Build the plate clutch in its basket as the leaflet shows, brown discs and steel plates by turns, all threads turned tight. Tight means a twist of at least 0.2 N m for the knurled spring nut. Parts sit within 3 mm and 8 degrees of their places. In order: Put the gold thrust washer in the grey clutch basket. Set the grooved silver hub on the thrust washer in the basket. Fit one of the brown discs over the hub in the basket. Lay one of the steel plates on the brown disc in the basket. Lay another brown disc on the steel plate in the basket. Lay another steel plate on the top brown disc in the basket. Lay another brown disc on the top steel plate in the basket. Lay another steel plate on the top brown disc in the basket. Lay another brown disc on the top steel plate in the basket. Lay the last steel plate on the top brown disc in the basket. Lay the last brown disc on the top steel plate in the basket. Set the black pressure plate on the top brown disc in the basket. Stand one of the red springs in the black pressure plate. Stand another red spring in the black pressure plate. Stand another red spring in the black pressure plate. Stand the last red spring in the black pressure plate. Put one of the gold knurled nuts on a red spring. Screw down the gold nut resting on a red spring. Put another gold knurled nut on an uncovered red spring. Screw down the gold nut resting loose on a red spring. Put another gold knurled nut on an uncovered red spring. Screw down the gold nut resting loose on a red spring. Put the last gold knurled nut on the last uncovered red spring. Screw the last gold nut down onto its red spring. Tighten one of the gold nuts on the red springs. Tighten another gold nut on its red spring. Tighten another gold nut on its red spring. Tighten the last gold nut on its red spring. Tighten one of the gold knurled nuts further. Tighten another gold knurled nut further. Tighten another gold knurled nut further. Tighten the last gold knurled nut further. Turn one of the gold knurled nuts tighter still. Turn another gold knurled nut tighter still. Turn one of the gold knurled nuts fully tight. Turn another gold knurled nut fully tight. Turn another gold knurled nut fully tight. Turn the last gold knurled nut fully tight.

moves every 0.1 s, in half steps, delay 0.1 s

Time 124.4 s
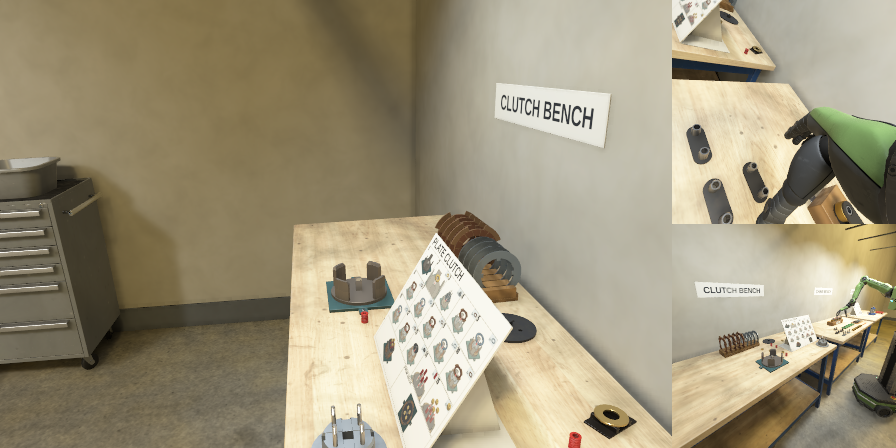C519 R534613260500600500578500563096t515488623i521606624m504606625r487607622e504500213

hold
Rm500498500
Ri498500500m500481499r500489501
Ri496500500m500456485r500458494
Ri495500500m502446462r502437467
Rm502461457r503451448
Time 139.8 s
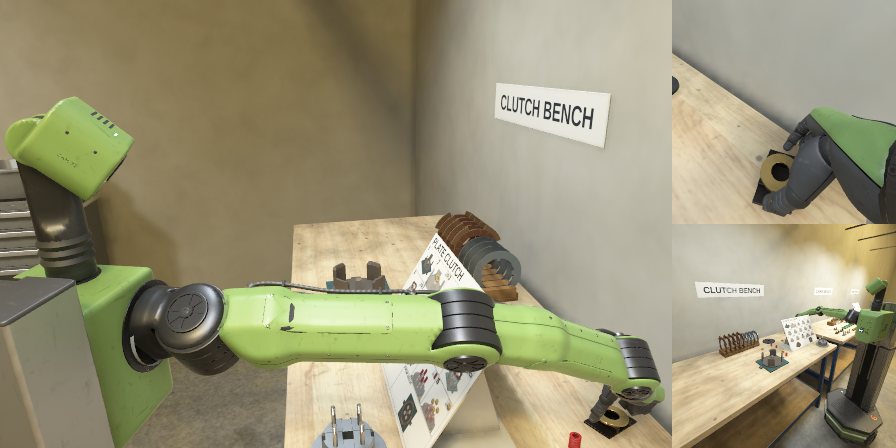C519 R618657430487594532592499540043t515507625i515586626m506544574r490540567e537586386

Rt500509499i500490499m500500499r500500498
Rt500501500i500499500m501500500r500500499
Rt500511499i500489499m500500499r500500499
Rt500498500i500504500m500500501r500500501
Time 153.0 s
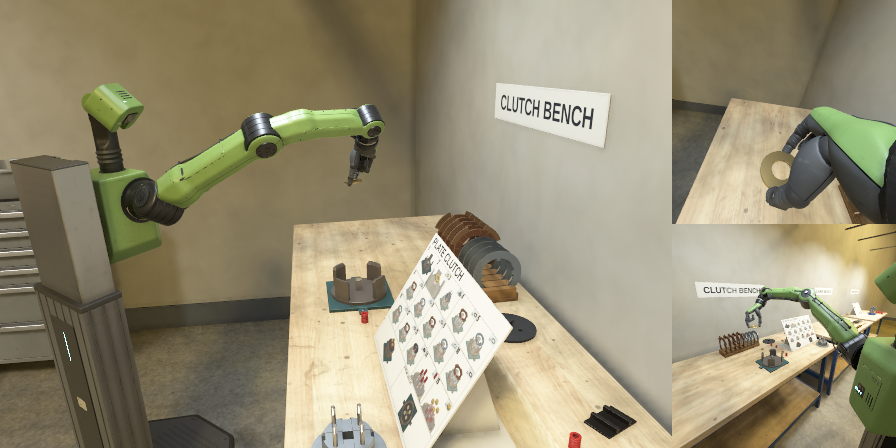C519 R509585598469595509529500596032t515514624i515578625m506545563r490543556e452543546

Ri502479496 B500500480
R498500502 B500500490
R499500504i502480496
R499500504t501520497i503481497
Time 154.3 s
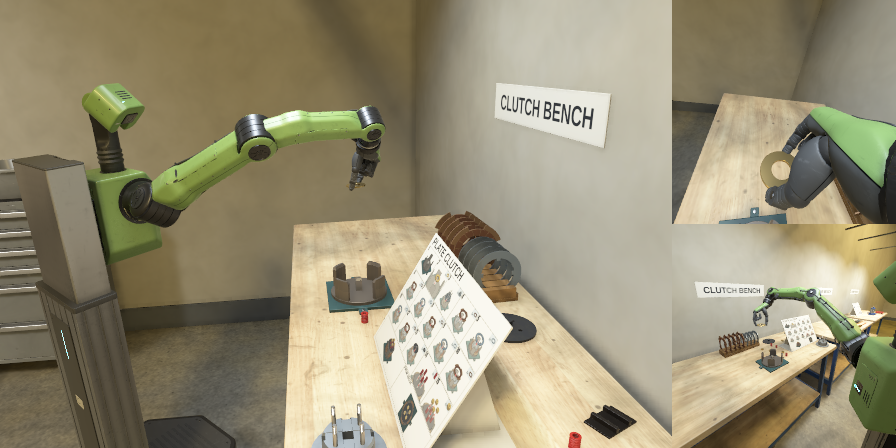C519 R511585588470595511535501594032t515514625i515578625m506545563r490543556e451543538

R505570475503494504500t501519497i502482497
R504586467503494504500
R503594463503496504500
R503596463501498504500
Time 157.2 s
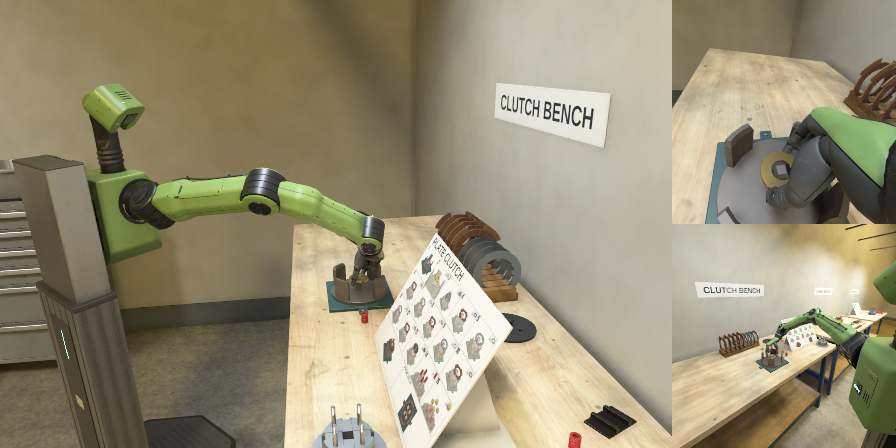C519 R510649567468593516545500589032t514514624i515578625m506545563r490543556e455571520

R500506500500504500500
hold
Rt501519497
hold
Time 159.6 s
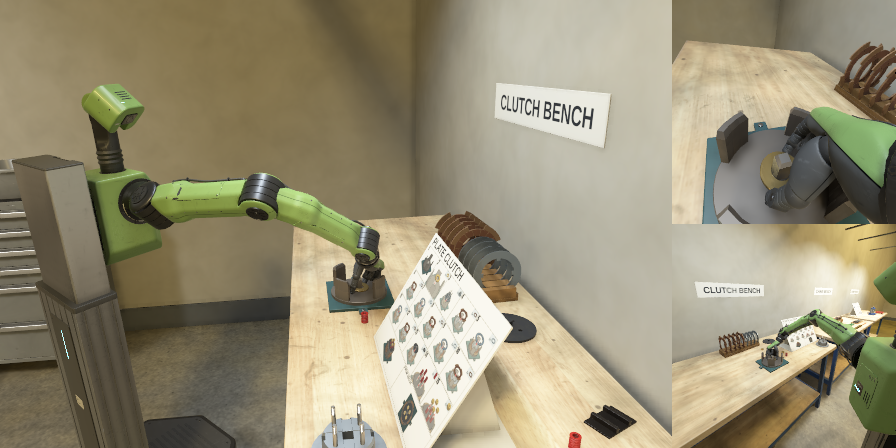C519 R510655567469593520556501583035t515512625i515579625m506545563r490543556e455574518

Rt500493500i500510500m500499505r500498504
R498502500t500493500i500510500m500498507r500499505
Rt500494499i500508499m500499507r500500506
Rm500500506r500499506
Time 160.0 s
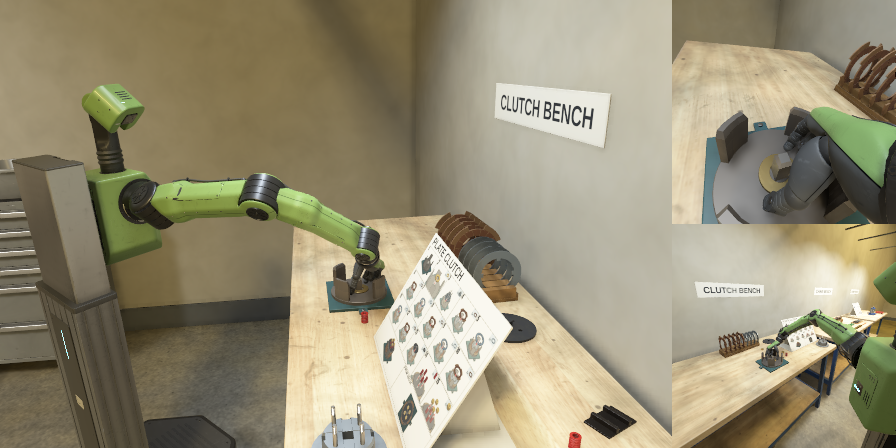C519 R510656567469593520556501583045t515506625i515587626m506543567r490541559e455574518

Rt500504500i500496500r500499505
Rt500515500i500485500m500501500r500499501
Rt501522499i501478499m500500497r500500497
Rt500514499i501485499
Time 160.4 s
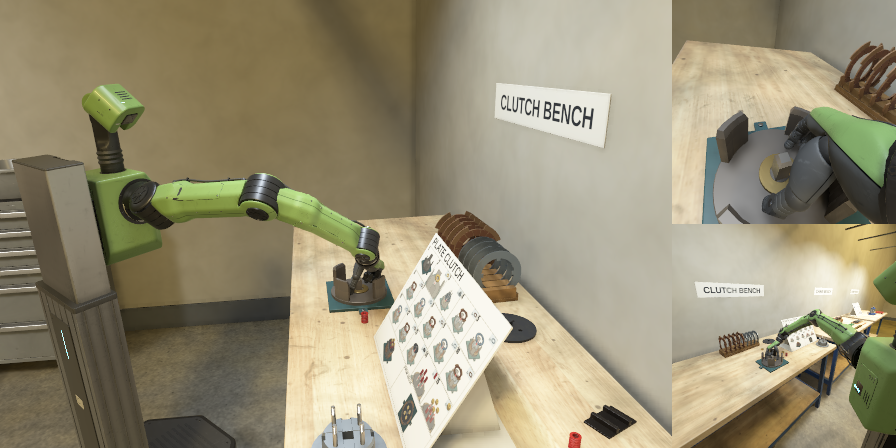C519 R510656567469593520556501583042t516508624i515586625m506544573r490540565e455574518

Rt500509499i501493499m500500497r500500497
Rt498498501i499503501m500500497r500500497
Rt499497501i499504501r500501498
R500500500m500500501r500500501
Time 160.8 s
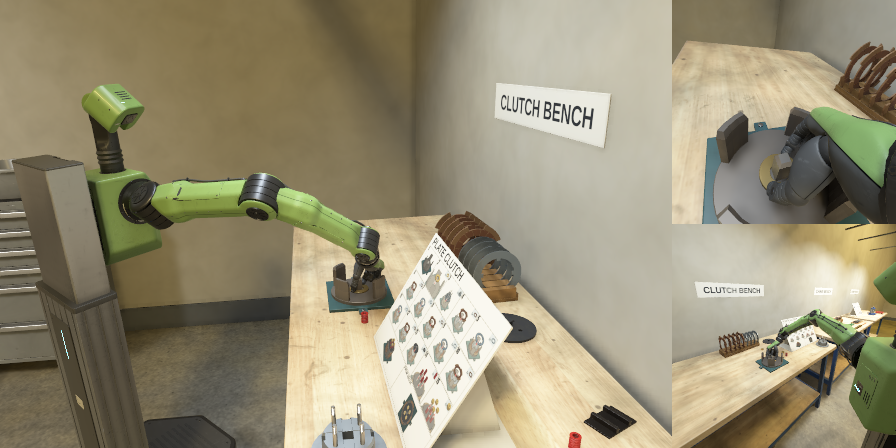C519 R510655567469593520556501583023t516520624i516573624m506544568r490540561e455574518

R500492500500494500500t499487500i500513500m500500503r500500503
R498480500500488500500i500511500m500500504r500500504
R498466500502484498500t499498500i500501500m500500505r500500505
R498458502502482500500t500496500i500503500
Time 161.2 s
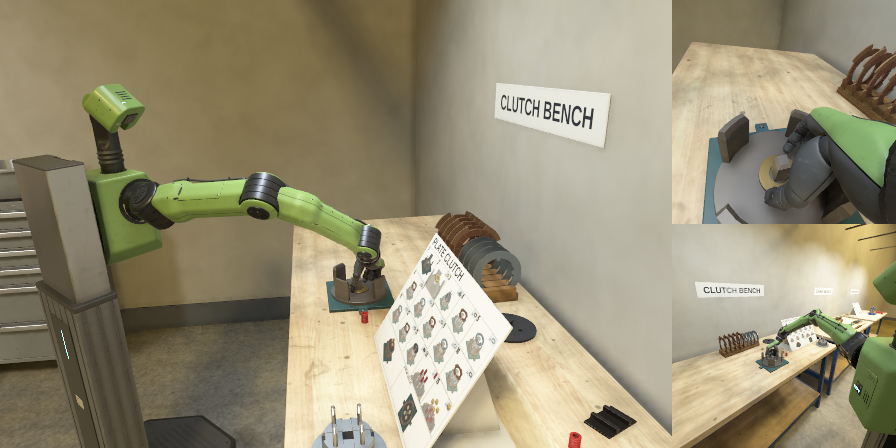C519 R510654567468593518552501585038t515510624i515584625m506543571r490541563e455573518

R498454502500480500500
R500454502500482500500
R500456500500484500500
R496466501500488500500
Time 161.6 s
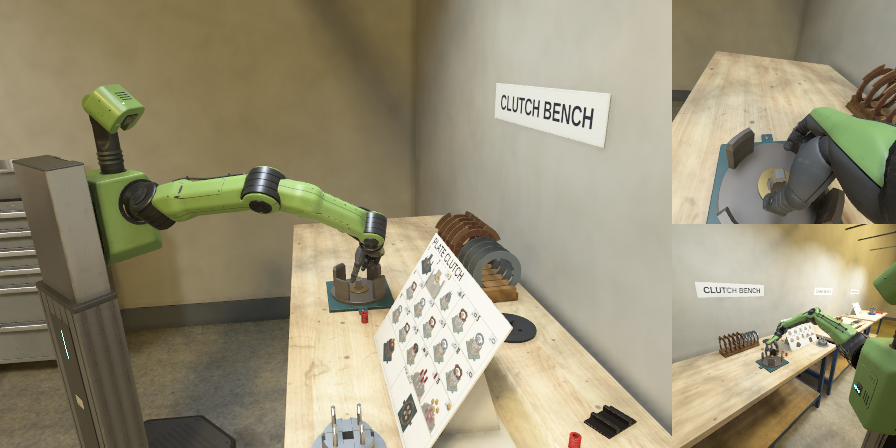C519 R510645567467593515540500592043t515507624i515587625m506543574r490541566e456570521

R496482501
R498494500500498500500
hold
hold
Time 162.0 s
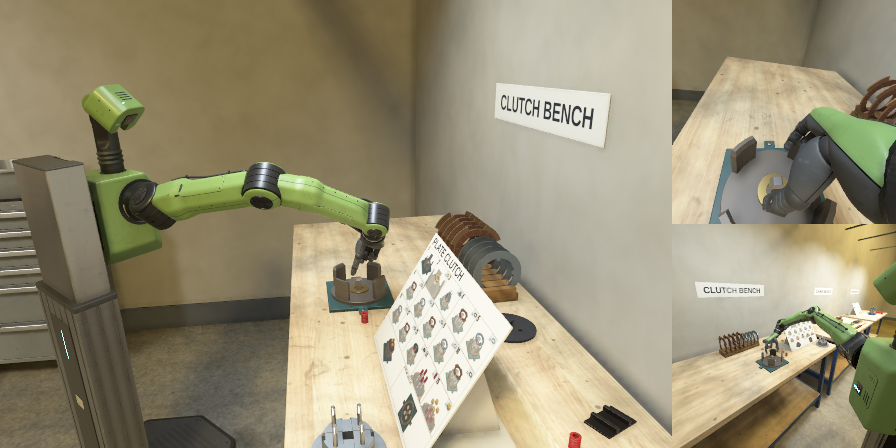C519 R510640567466593513535500594044t515507624i515587625m506543574r490541566e456569523

hold
Rt500498500i500503500m500500504r500499501
Rt500492501i502509501m499504522r500498513
Rt500486500i504512501m498527543r499507537
Rt500485499i505511500m498552544r497544552
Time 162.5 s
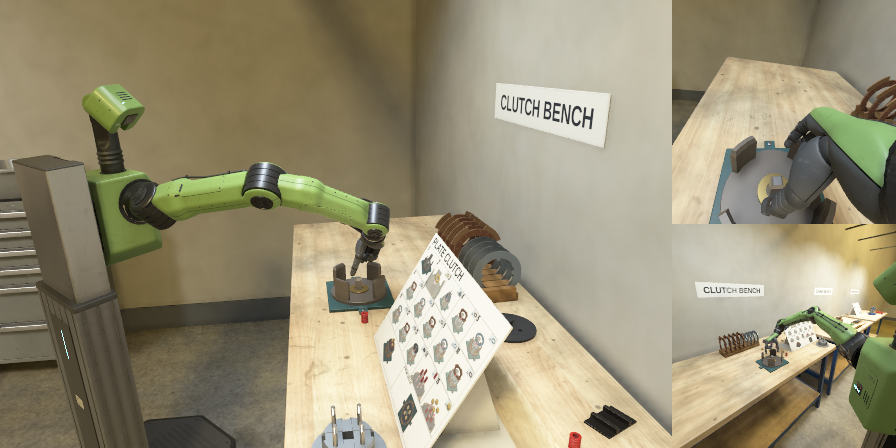C519 R510640567466593513535500594054t515501625i516594626m506544590r490538576e456569523

Rt500490498i504509498m499551526r498561539
Rm500534507r499550515
Rm500517499r500523500
Rr500512498
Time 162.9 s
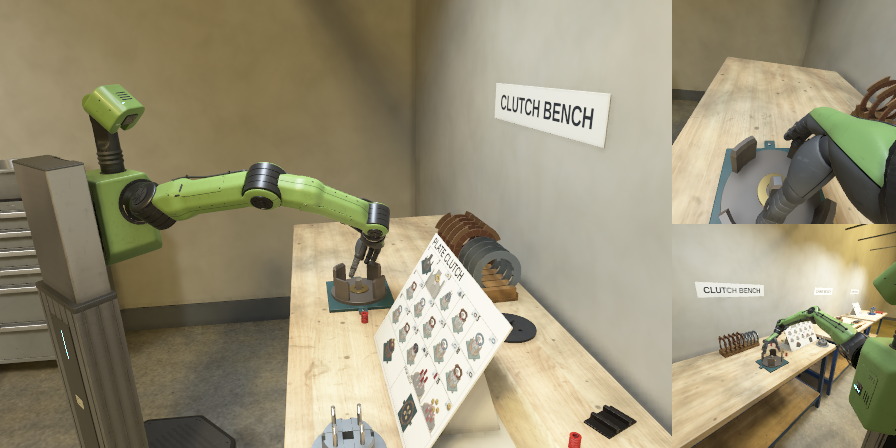C519 R510640567466593513535500594096t515489623i521603625m504601626r488598623e456569523

R504498499500502498500r500508499
R521494492504510491500m500501500
R542490486511522484500
R567484475516534475500
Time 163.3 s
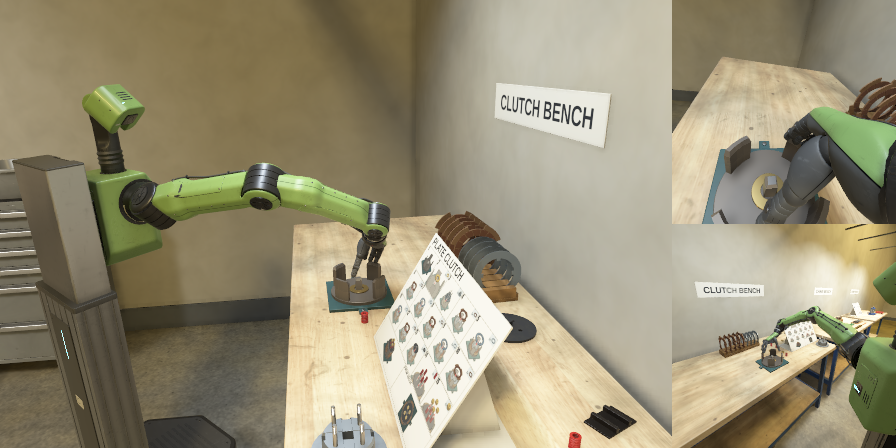C519 R513639566470594516539496592096t515488623i521604625m504607625r488607622e456569522

R583480466519542470500
R590476461522546465500
R590476459522548463500
R589476457522550463500
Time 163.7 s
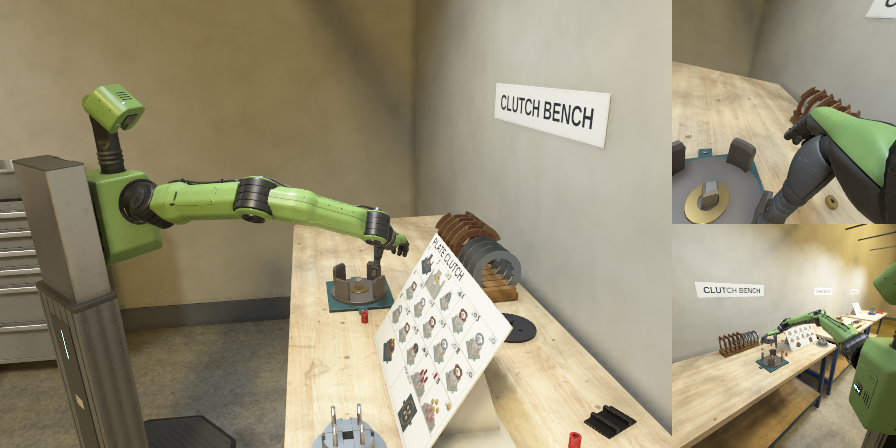C519 R531635559499594535561473574096t515488623i521604625m504607625r488607622e452574513

R587476455520552464500
R581476456520554464500
R578474459518554464500
R570470460514556465500
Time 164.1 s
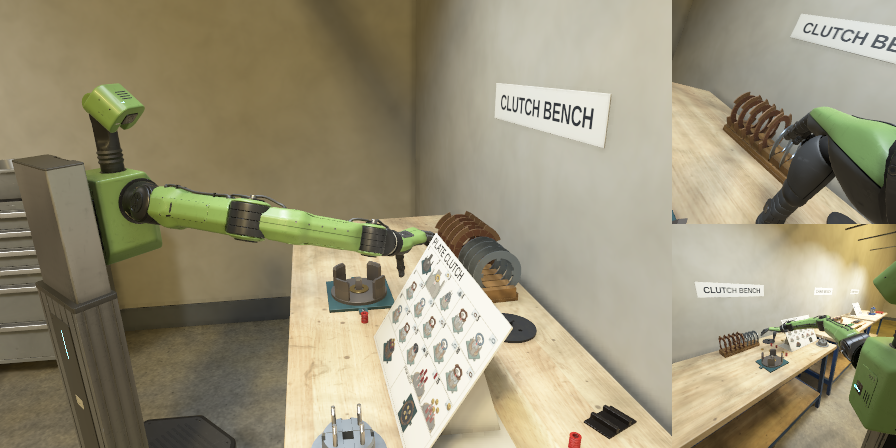C519 R550629550536584541573447543096t515488623i521604625m504607625r488607622e448583505

R564468461510558468500
R554460465509560472500
R545458469506562478500
R531448470503564485500
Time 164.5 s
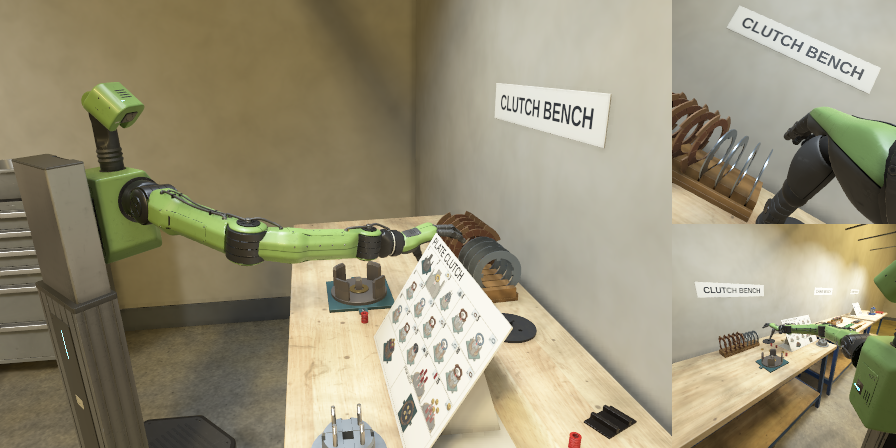C519 R564622541567570525571430507096t515488623i521604625m504606625r488607622e446595503

R517442472503562493500
R505434473500560502500
R492426469500558510500
R476416462504554520500
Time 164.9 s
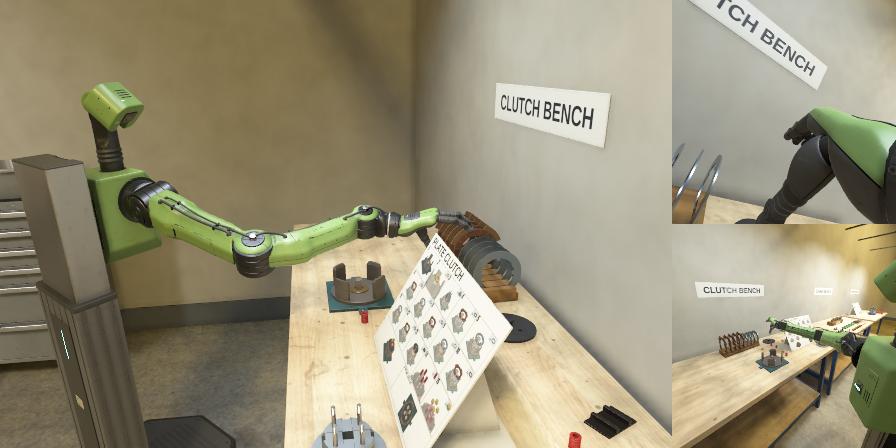C519 R567610534572569495566429476096t515488623i521604625m504606625r488607622e449605509

R462412448506550529500
R452418438509542535500
R448428428511532537500
R448442416515524536500
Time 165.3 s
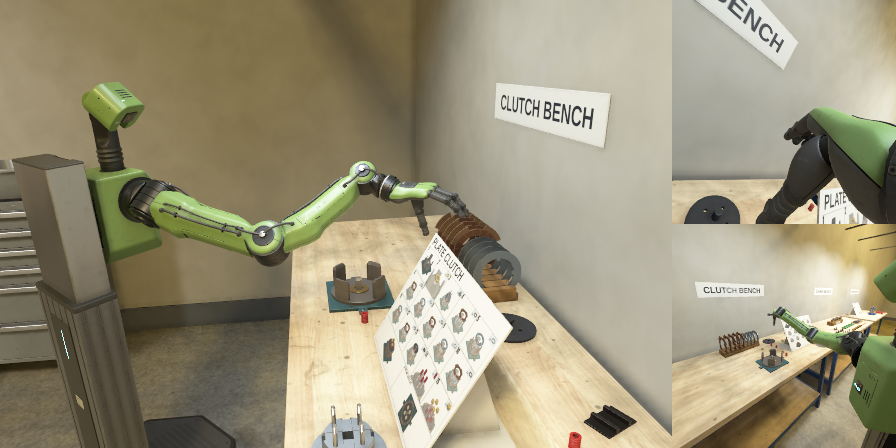C519 R559594523551583478568446450096t515488623i521604625m504606625r488607622e455604521

R448454408517520535500
R451470401520516533500
R452480399522512530500
R452502399526508528500
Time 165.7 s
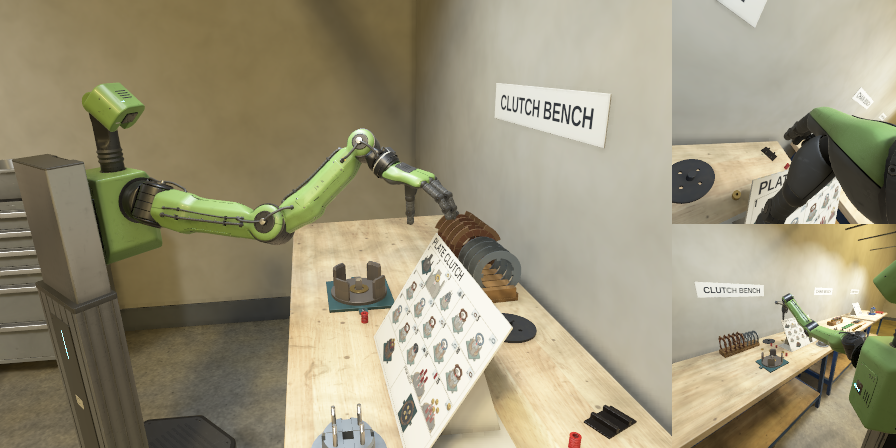C519 R548586504526595486571471435096t515488623i521604625m504606625r488607622e458592523

R452516399527506523500
R454528407526504521500
R456536419526504519500
R465534442521502514500
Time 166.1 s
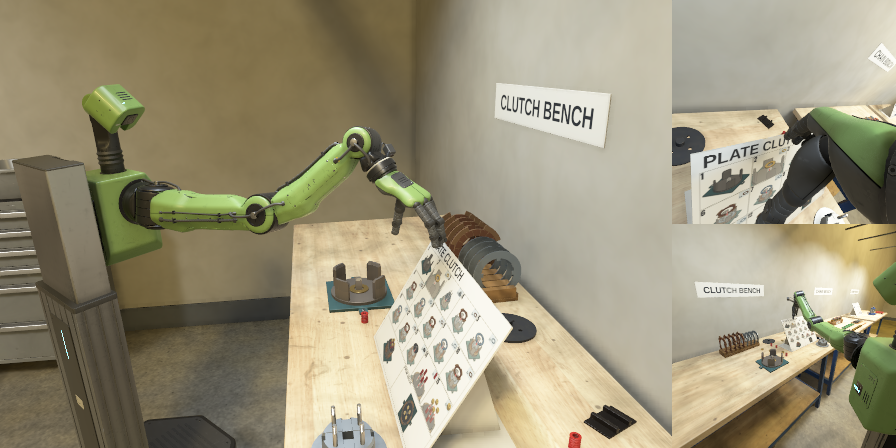C519 R537590485509599505571497430096t515488623i521604625m504606625r488607622e456583518

R475528462514500510500
R487516484507500505500
R497504494
hold
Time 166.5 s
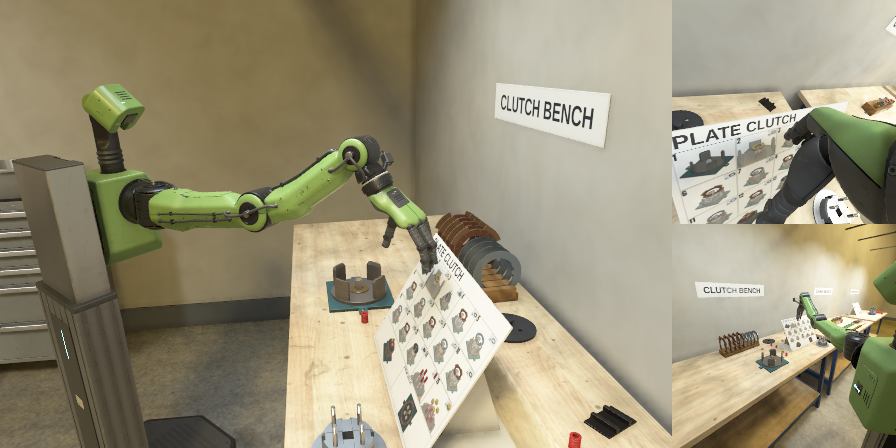C519 R533595478503599515571508430096t515488623i521604625m504606625r488607622e454580514

hold
B500500499
B500500491
B500500476
R497500496 B500500459
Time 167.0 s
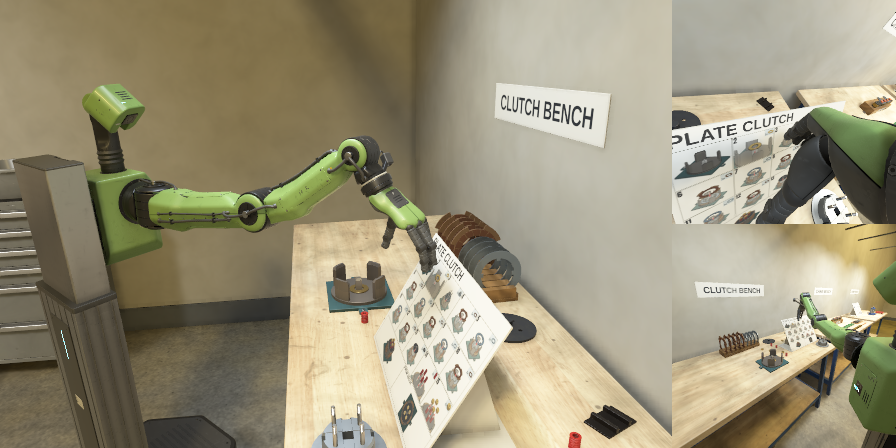C519 R532595476503599514570508429096t515488623i521604625m504606625r488607622e453580513

R496500493 B500500445
B500500435
R497498497 B500500430
B500500430
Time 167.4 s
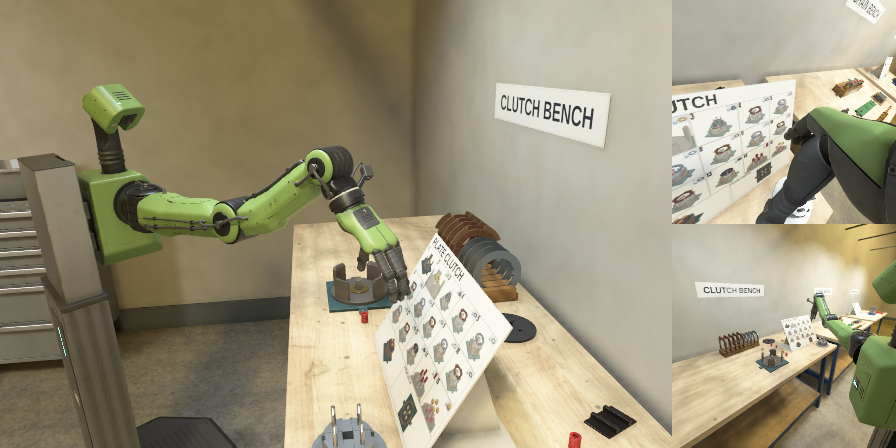C519 R513595444506599514557508418096t515488623i521604625m504606625r488607622e444580496

B500500435
B500500444
R502500504 B500500457
B500500473
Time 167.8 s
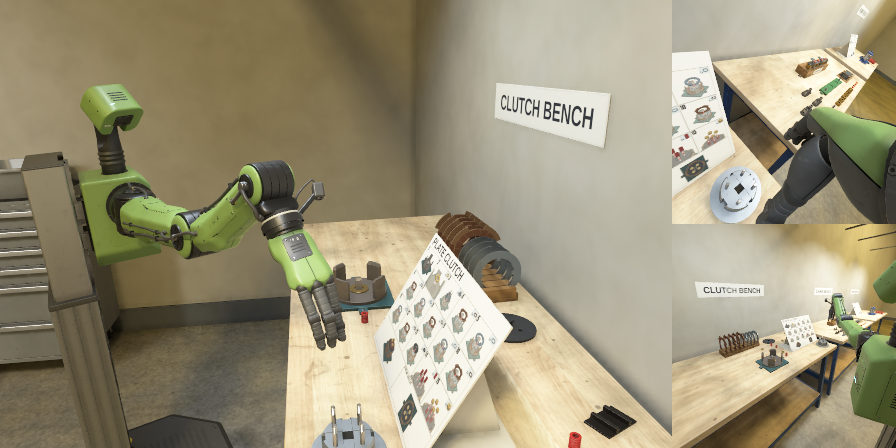C519 R488595413508599513541508409096t515488623i521604625m504606625r488607622e428580477

R504498507
R506498506
hold
hold
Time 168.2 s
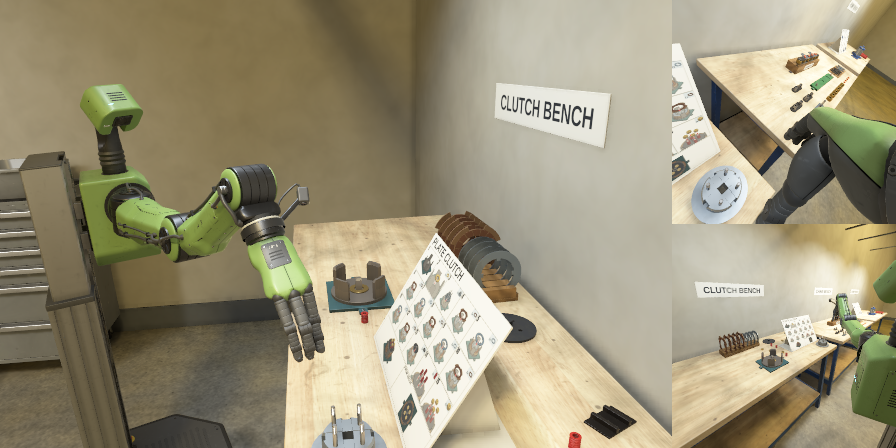C519 R484595409509599512539508408096t515488623i521604625m504606625r488607622e424580472

hold
hold
R501506502e500506500
R501520502e500522500
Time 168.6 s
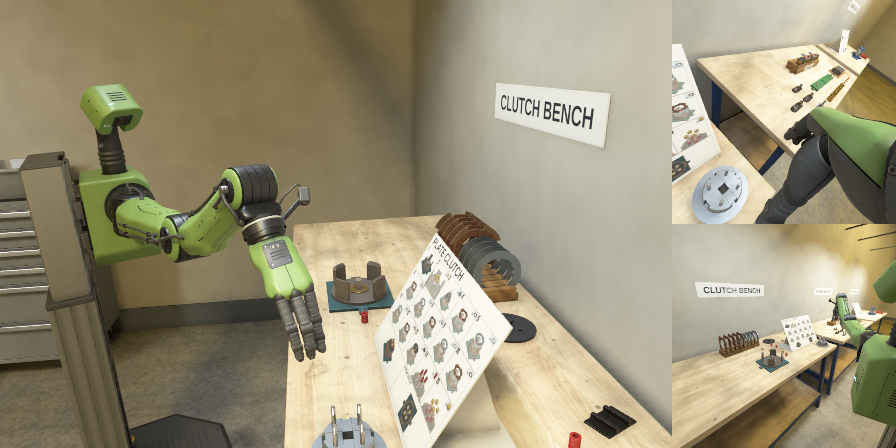C519 R484595410509599512539508408096t515488623i521604625m504606625r488607622e424580473

R500538500e500536500
R498548501e500544500
R498548501e500546500
R498538501e500544500
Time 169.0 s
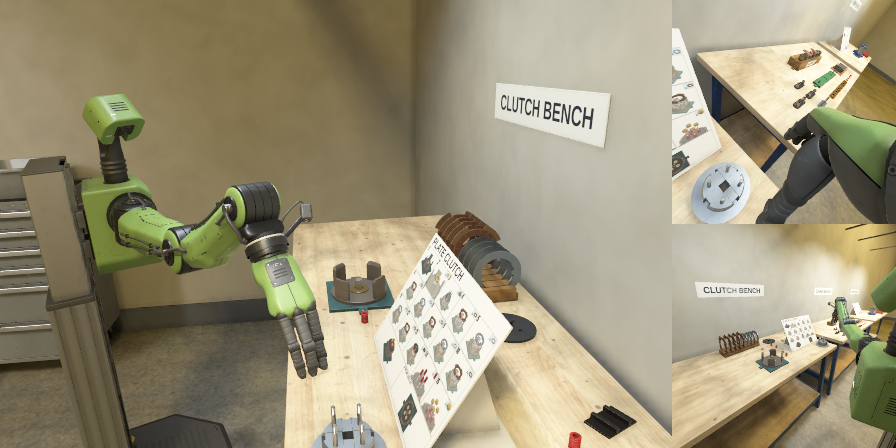C519 R484603410508599513539509408096t515488623i521604625m504606625r488607622e424586473

R498522501e500528500
hold
hold
hold
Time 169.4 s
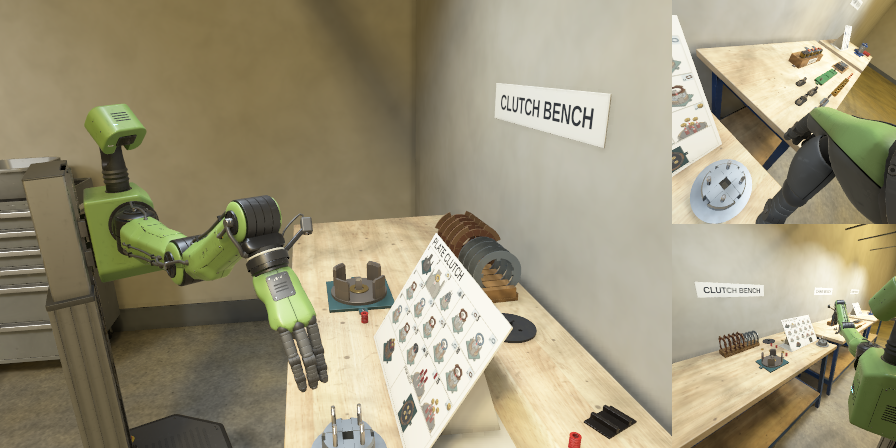C519 R484608410508599512539508408096t515488623i521604625m504606625r488607622e424592473

hold
R503502501
R516518506498508501500
R530538514496516505500
R545564521491524508500
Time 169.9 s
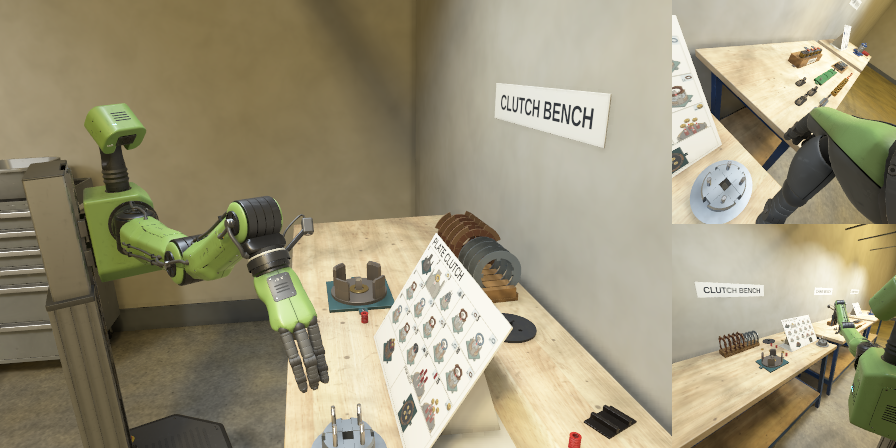C519 R485609410509599512537508407096t515488623i521604625m504606625r488607622e425592473

R552580526486530507500
R550586529486532504500
R540586529487530502500
R523576521493522500500
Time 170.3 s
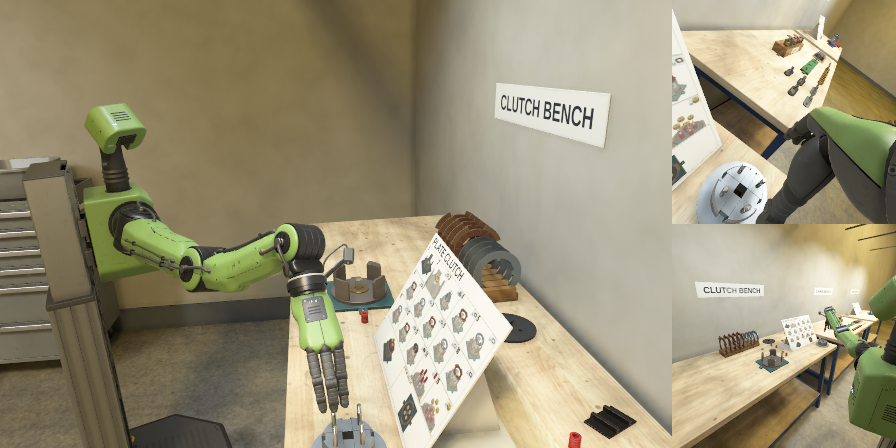C519 R495624414505600502517501401096t515488623i521604625m504606625r488607622e430601477

R511566510498514501500
R503552501501508502500
R500542500501504502500
R500524500
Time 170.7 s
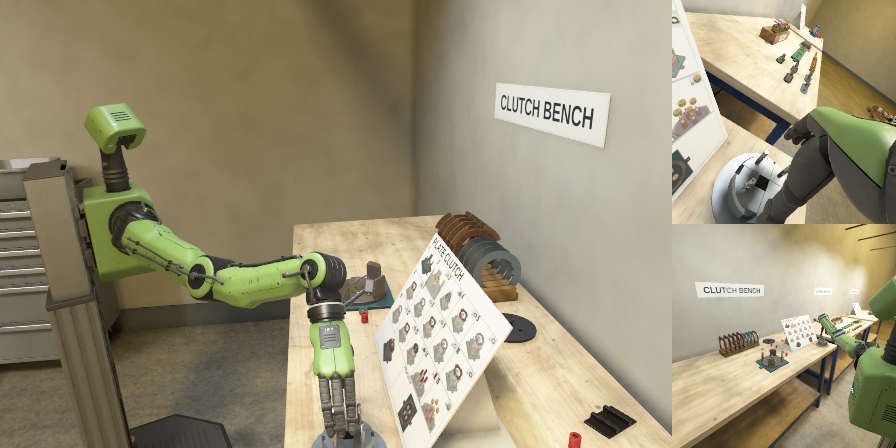C519 R498639417504600498505498400096t515488623i521604625m504606625r488607622e432607480

R499508503500502500500
R498500501
R498498501500500500500
R500502500
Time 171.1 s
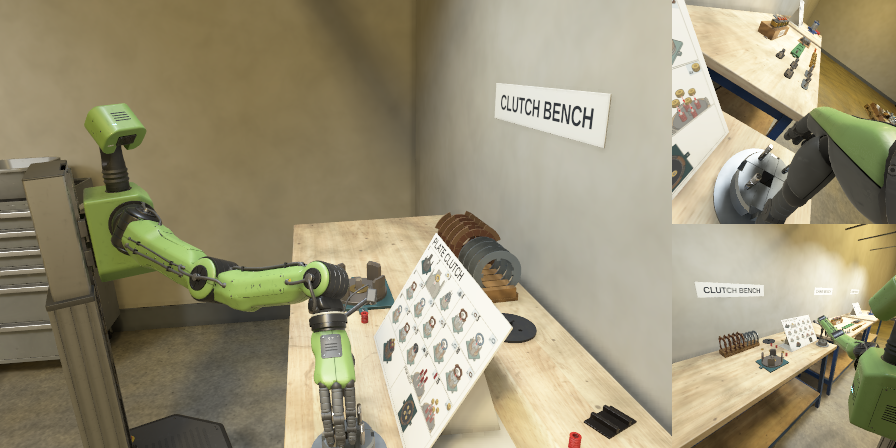C519 R498642417504600498504498400096t515488623i521604625m504606625r488607622e432608481

R500512500
R501526502500502500500
R501532502
R501532502500502500500e503508505
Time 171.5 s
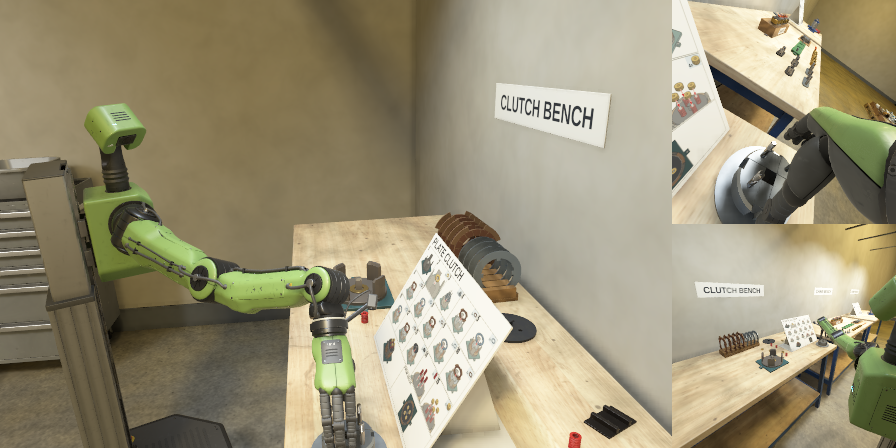C519 R498645417504600499503499400096t515488623i521604625m504606625r488607622e432608481

R500532500501502502500
R499530498
R498532501500502500500
R500526500500504500500
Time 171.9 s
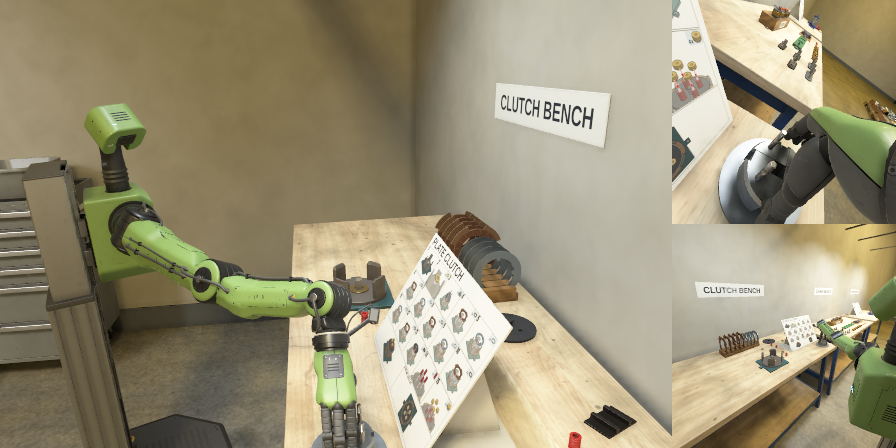C519 R498652417503600499502499400096t515488623i521604625m504606625r488607622e433610482

R498518501
hold
hold
Rt500503501i500496501m500496500r500496500
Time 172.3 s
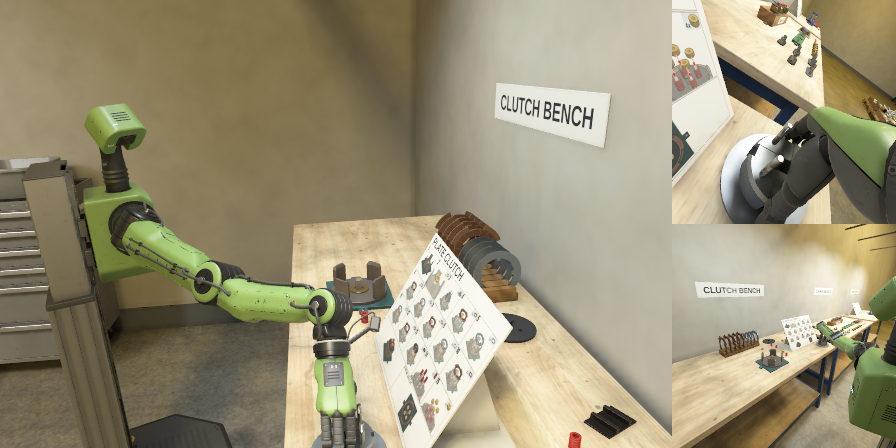C519 R498655417503600499500499400096t515488623i521604625m504606625r488607622e433611482

Rt500504501m500495500r500495500
Ri500497500m500495500
Rt500506500i500505498m500495500r500496500
Rt500506500m500495500r500496500
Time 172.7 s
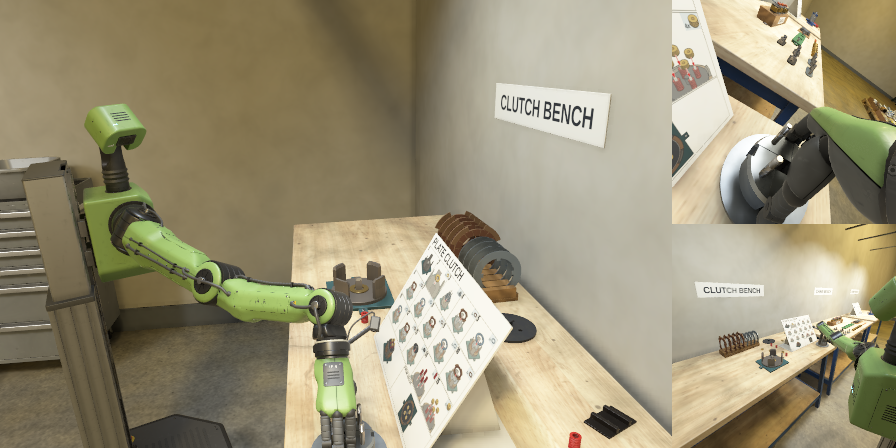C519 R498655417503600499500499400092t515492624i521597627m504601625r488602622e433611482

Rt500505500m500495500r500496500
Rt500501500m500495500r500496500
Rt500502501m500499500
Rt501520501i500495501m500495500
Rt502538498i500485503m500490500
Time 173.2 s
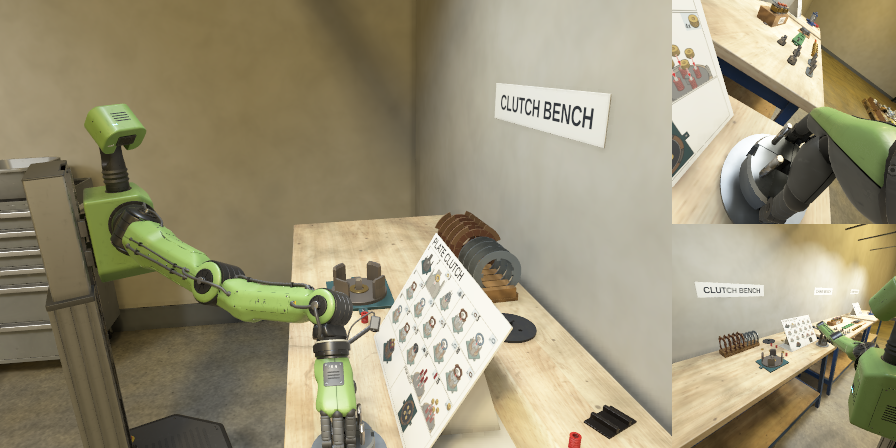C519 R498655417503600499500499400086t515497624i521599626m504597625r488596622e433611482

Rt503549492i500477502m500486499
Rt503545492m500485499
Rt504545491i500480501m501482499r500498500
Rm501481499
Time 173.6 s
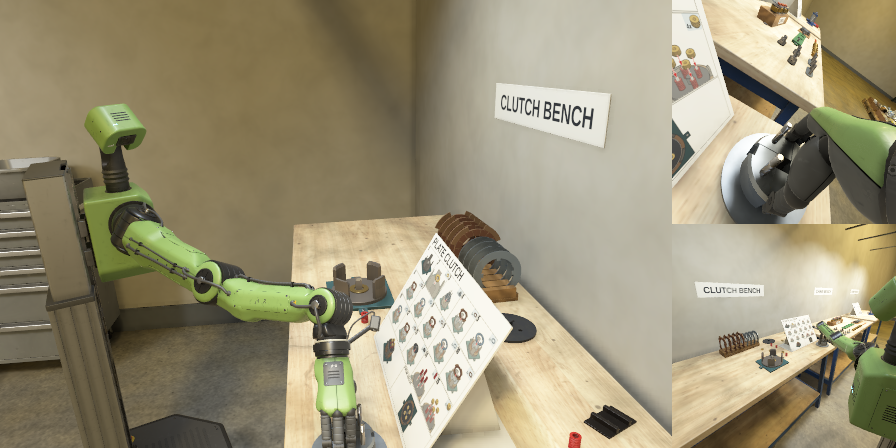C519 R498655417503600499500499400075t514505625i520593628m504597625r488596622e433611483

hold
R501498497
R502484499500498500500
R502466499
R499450498499498498500
